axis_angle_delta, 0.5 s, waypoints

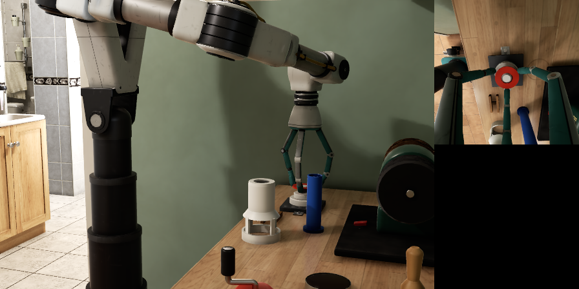R 477 132 60, 0 0 -100, 86 -51 0, 58, tips 0 -35 199, 31 18 199, -30 19 199. Camera 770 -1193 384, -37 92 -16, 93 37 0

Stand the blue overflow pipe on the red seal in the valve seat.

position: 2.3 -6.1 7.1; rotation: 0.19 -0.23 0.95 0.3; gripper: 10.0; thumb: 0.0 -2.2 0.1; index: 1.8 1.1 0.0; middle: -1.9 1.0 0.0
